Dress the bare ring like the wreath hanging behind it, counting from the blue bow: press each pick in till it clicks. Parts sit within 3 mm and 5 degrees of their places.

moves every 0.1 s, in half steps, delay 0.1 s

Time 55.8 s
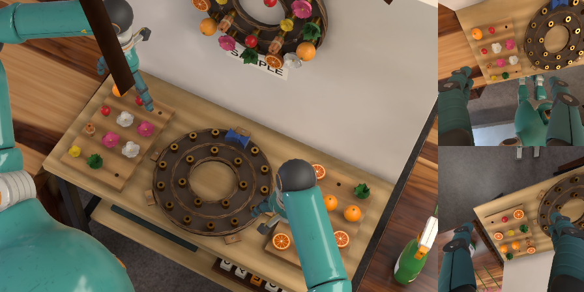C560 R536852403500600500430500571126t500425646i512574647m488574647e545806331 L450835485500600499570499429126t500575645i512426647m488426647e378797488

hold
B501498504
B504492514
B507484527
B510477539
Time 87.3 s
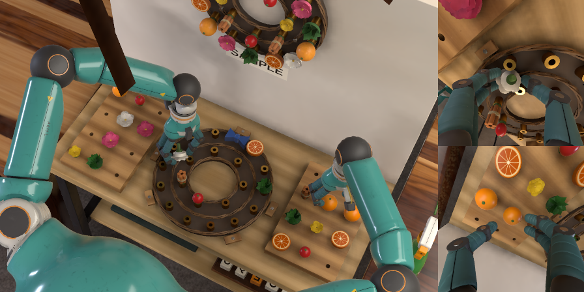C560 R569882440498600510402500481045t500468645i512531647m488530646e580820360 L478897477493599485590513542031t500525645i512477646m488478646e415807477

Lt500480492i500515495m500514495
Lt500481493i500516495
Lt500483494i500514496m500513496
hold
Lt500484495m500512497
hold
Li500513497
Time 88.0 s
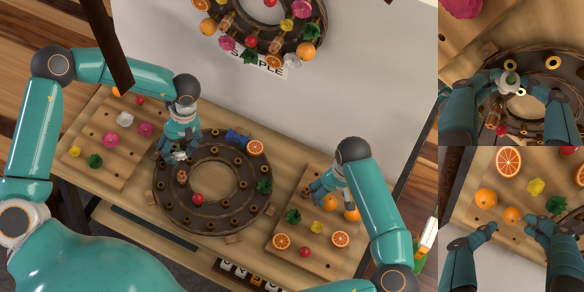C560 R569882440498600510402500481045t500468645i512531647m488530646e580820360 L478897477493599484590513542028t500523645i512477646m488478646e415807477

L500496500t500485495m500511497
L500490500i500512497
L500478500t500486495
L500464500t500487496m500510497
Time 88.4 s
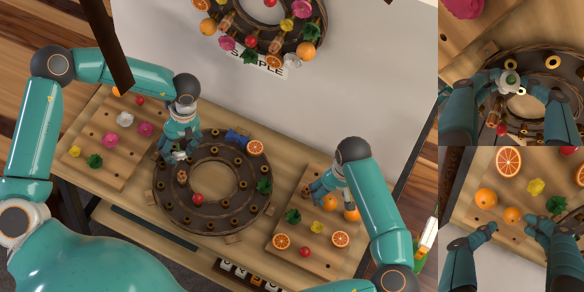C560 R570883440498600510402500481045t500468645i512531647m488530646e580820360 L478896477493598484590514542029t500523645i512477646m488478646e415806476

L502444500i500511497
L500436498m500509497
L500456498t500487496
Lm500509498
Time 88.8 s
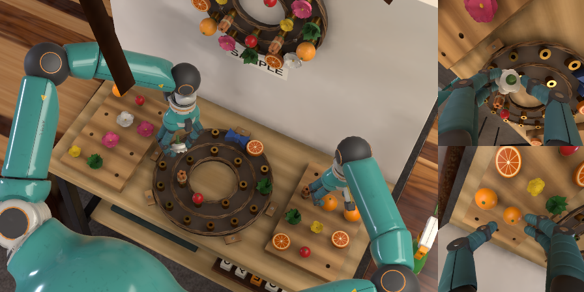C560 R569882440498599510402500481045t500468645i512531647m488530646e580820360 L478884477493599484590513542029t500524645i512477646m488478646e412802475

hold
hold
Lt500490497i500509498m500507498
L500496500t500492498i500507498m500505498
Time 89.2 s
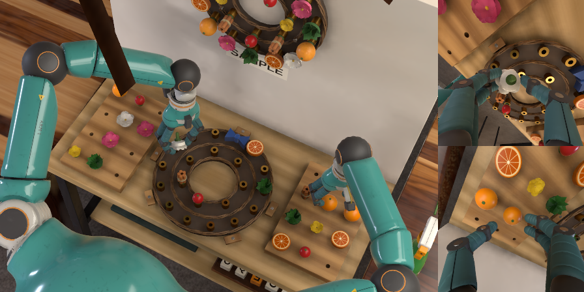C560 R570882440498600510402500481045t500468645i512531647m488530646e580820360 L478883476493598484590514542029t500524645i512477646m488478646e412802475

L500472500e498482490
L496450501498500499500
L478462504488494493500m500505499
L456488507478488487500
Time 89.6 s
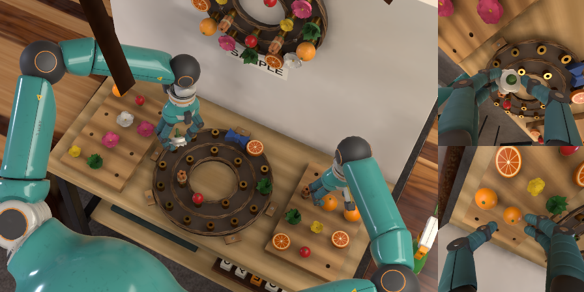C560 R570882440498599510402500481045t500468645i512531647m488530646e580820360 L477876477494598483590513543030t500524645i512477646m488478646e408799474

L443502511473484482500
L445502510471484483500
L446502508471486483500
L446502508471486483500
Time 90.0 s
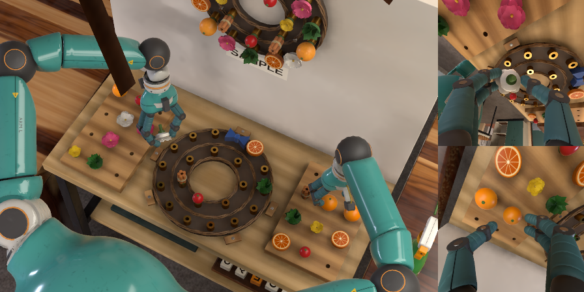C560 R569882440498599510402500481045t500468645i512531647m488530646e580820360 L466876478509593464586511550030t500524645i512477646m488478646e389806476

L444502508471484483500
L444502508471484483500
L444502508471486483500
L447502510471486483500e443526488
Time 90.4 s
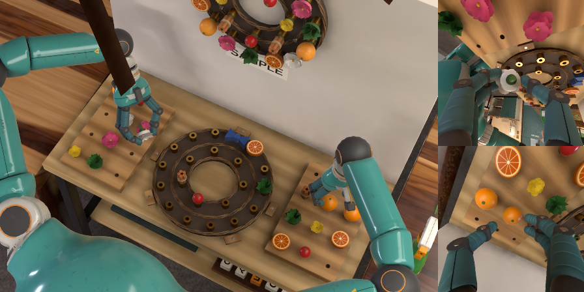C560 R569882440498599510402500481045t500468645i512531647m488530646e580820360 L454876479527581447581511558030t500524645i512477646m488478646e373813475

L447504510471486483500e447524485
L450510507473486484500e453526487
L475544492483492490500e477526498
L505576480493498498500e504522509
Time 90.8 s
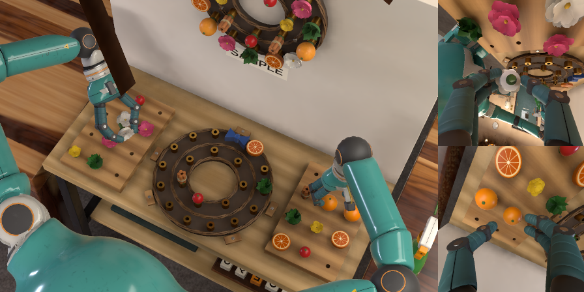C560 R569882440498599510402500481045t500468645i512531647m488530646e580820360 L443878480542565436576514564030t500524645i512477646m488478646e364819473

L512570482
L507546494
L500528500
L498520500
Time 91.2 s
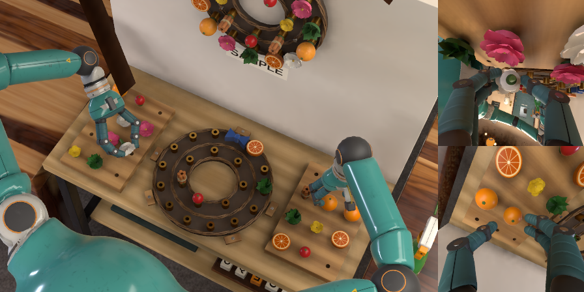C560 R570883440498600510402500481045t500468645i512531647m488530646e581820360 L445891477542564435576515563030t500524645i512477646m488478646e366822475

L500514500
L502510500t500493498i500505499m500504499
Lt500498500i500502500m500501500
Lt500501500i500499500m500499500
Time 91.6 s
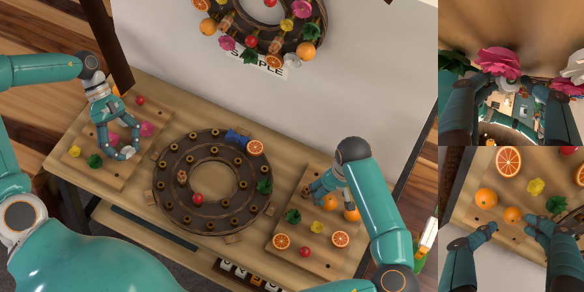C560 R570882440498600510402500481045t500468645i512531647m488530646e580820360 L445894477542564435576515563030t500524645i512477646m488478646e367823476

Lt500502500i500498500m500498500
Lt500503500i500497500m500496500
Lt500504500i500496500m500495500
Lt500506500i500494500m500493500
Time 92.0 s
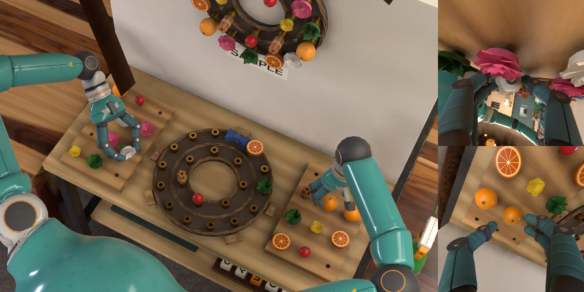C560 R570882440498600510402500481045t500468645i512531647m488530646e580820360 L445894477542564435576515564035t500527646i512474647m488475647e367823476

hold
Lm500496500
hold
hold
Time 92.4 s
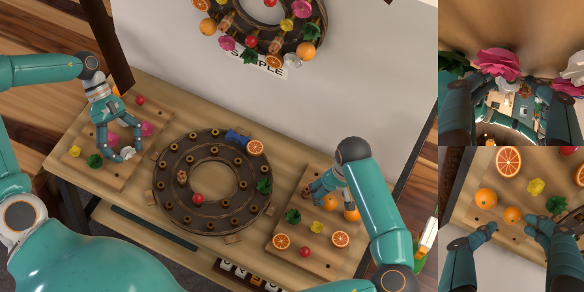C560 R569882440498600510402500481045t500468645i512531647m488530646e580820360 L445894477542564435576515564047t500532646i512469647m488469647e367823476

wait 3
L499498502
L494492508
L490480517
L481460532
L475450539
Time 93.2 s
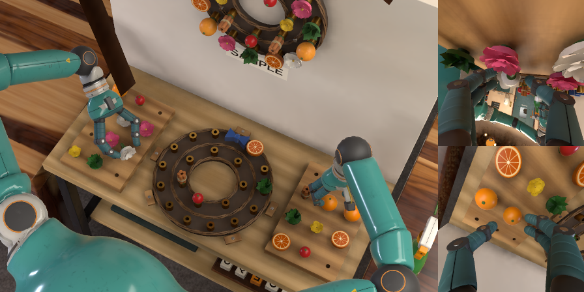C560 R570882440498600510402500481045t500468645i512531647m488530646e580820360 L442889481542564435576515564047t500532646i512469647m488469647e366822475

L482464527
hold
hold
hold
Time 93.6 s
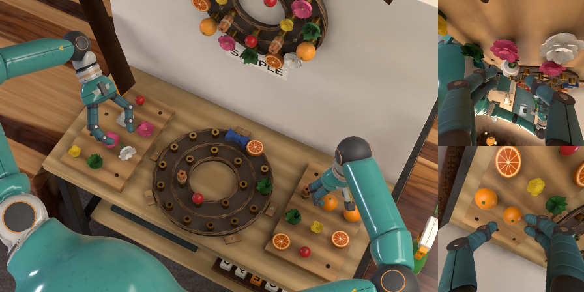C560 R570883440498600510402500481045t500468645i512531647m488530646e580820360 L440885485542564435576515564047t500532646i512469647m488469647e365821474

hold
L500470500t500499500i500501500m500501500
L500442500502502501500
L505454495515504509500e495470487
L509482487527504516500e497470488
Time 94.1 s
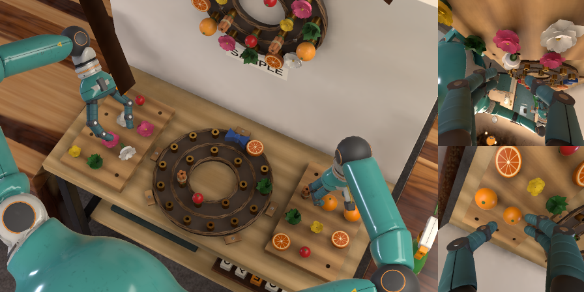C560 R569882440498600510402500481045t500468645i512531647m488530646e580820360 L440877485541566437576514563046t500532646i512469647m488469647e364818473

L511496485532504519500e497472488
L509498485532504519500
L509498485532506519500
L509498485532506519500
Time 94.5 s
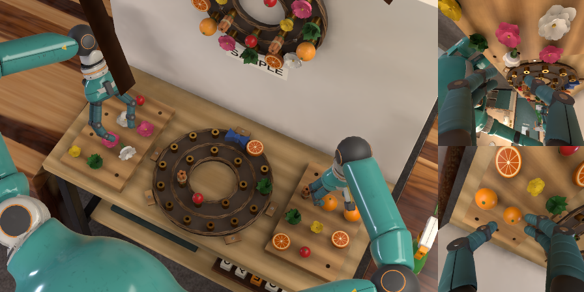C560 R569882440498600510402500481045t500468645i512531647m488530646e580820360 L442876482528583453577510563045t500532646i512469647m488469647e364812471

L511498485532504519500
L511500485534504518500
L509500485534506520500
L508498483532506521500
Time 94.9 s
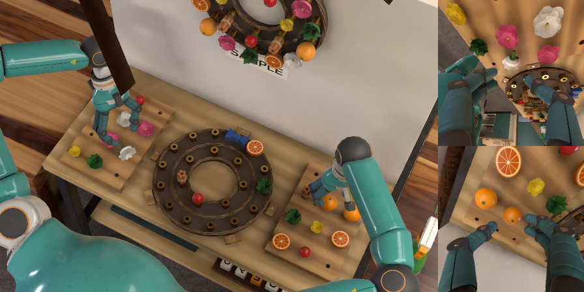C560 R569882440498600510402500481045t500468645i512531647m488530646e580820360 L444876479514596474578506562045t500532646i512469647m488469647e368807470

L510498483532504519500
L511500485532504519500
L509500485532504519500e543480505
L509500485532506519500
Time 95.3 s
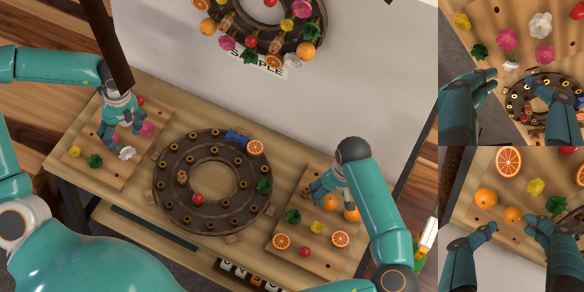C560 R569882440498600510402500481045t500468645i512531647m488530646e580820361 L446876476498600497580503560045t500532646i512469647m488469647e376801471

L511502485532506519500
L510500483532504519500e562484507
L510500483532504519500e566488506
L509502485532506519500e574480498
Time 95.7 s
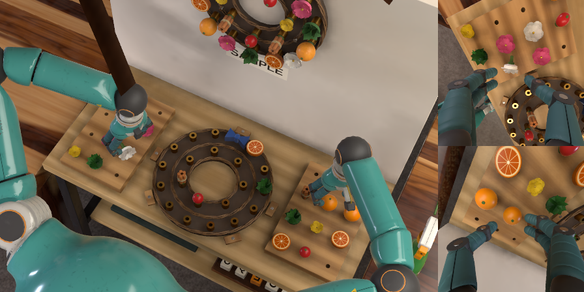C560 R570882440498600510402500481045t500468645i512531647m488530646e580820360 L448876473484596522582501558045t500532646i512469647m488469647e389797472

L509502485532506519500
L511502485532504519500
L511502485532504519500
L507508488532504519500
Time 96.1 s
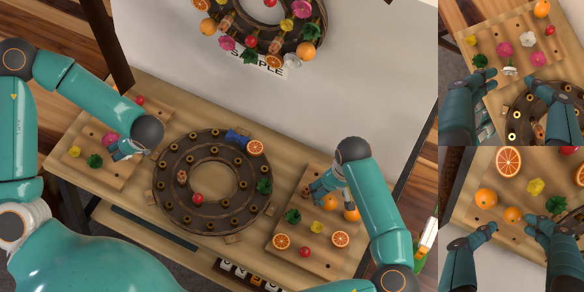C560 R569882440498600510402500481045t500468645i512531647m488530646e580820360 L450876471472585544584499554045t500532646i512469647m488469647e407793470

L499542502519502511500
L491572515
L489554515
hold
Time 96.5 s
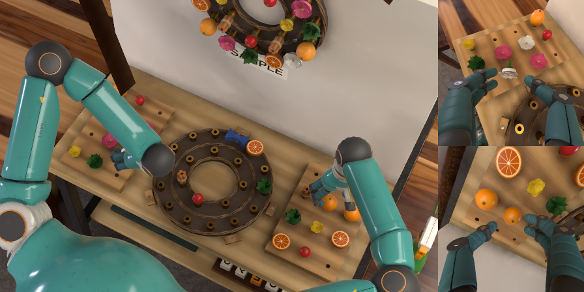C560 R570883440498600510402500481045t500468645i512531647m488530646e580820360 L449886472467577554585499553045t500532646i512470647m488469647e416798472

hold
hold
L496518507496502501500e500506502
L491536515495502503500
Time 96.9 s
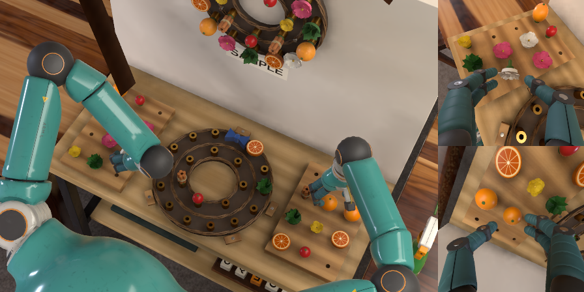C560 R570882440498599510402500481045t500468645i512531647m488530646e580820360 L449887472467578554585499553045t500532646i512470647m488469647e416799472

L490534517
L491522513
L494514510
L497508505
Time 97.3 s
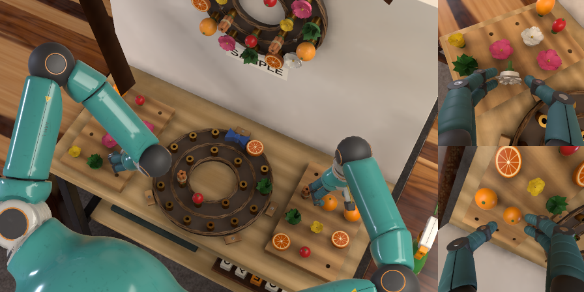C560 R569882440498600510402500481045t500468645i512531647m488530646e580820360 L446893475466578553585502552045t500532646i512470647m488470646e415802474

L499508504
Lt500495500i500505500m500504501
Lm500506501
Lt500495500i500505500m500509501
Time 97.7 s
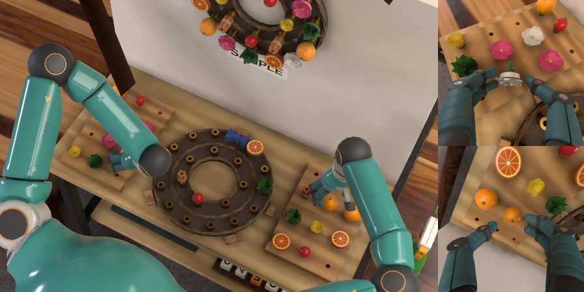C560 R570882440498599510402500481045t500468645i512531647m488530646e580820360 L446893475466578552585502552042t500530646i512472647m488470646e415802474

Lt500495500i500505500m500504501
Lt500496500i500505500m500504501
Lt500499500i500501500m500505501
hold
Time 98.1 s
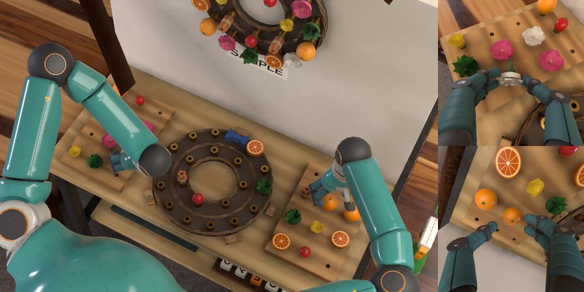C560 R569882440498599510402500481045t500468645i512531647m488530646e580820360 L446893475465578552585503552036t500526646i512475647m488471646e415802474

Lt500500499m500505500
hold
hold
hold
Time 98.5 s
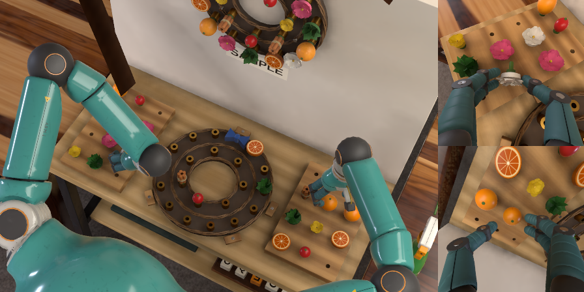C560 R569882440498599510402500481045t500468645i512531647m488530646e580820360 L446893475465578552585503552036t500526645i512474647m488471646e415802474

Lt500494498i500506498
Lt500482494i500515495m500514497
Lt500472489i500523492m500522494
Lt500472487i500524491m500524492
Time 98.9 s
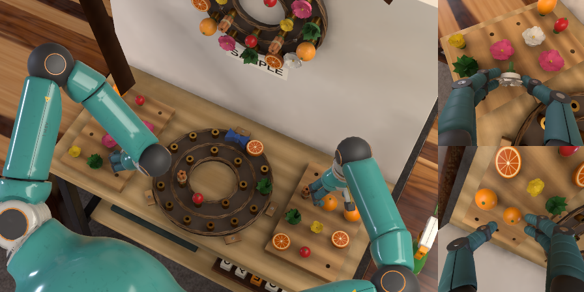C560 R569882440498599510402500481045t500468645i512531647m488530646e580820360 L446893475465578552585503552026t500520643i512479645m488473646e415802474

Lt500478490i500520493m500523493
Lt500482492i500518494m500520495
Lt500484494i500516495m500518496
Lt500485494i500515495m500517496
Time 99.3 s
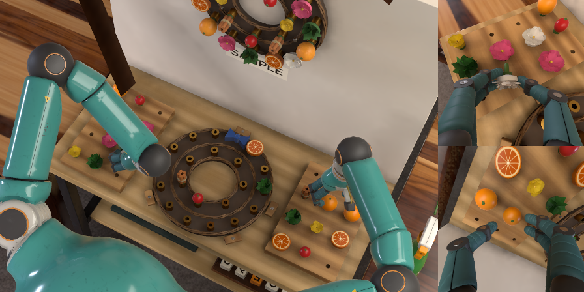C560 R569882440498599510402500481045t500468645i512531647m488530646e580820360 L446894475465578552585503552025t500518643i512479645m488473645e415802474

Lt500486495i500514496m500516497
L501504504t500487495i500513496m500515497
L501500504t500488496i500512497
L501488504
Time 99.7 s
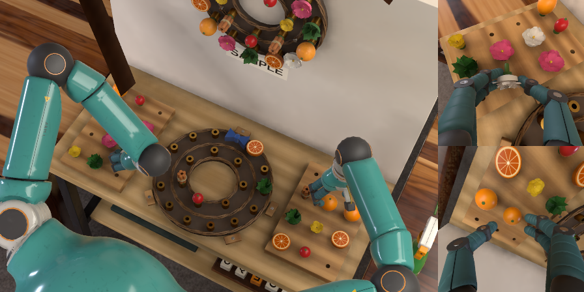C560 R569882440498599510402500481045t500468645i512531647m488530646e580820360 L446893475466578552585502552025t500519644i512480646m488474646e415802474

L500474502t500488496i500510497m500513497
L500454498t500493498i500505499m500508499
L500438498t500495498i500504499m500506499
L500444498
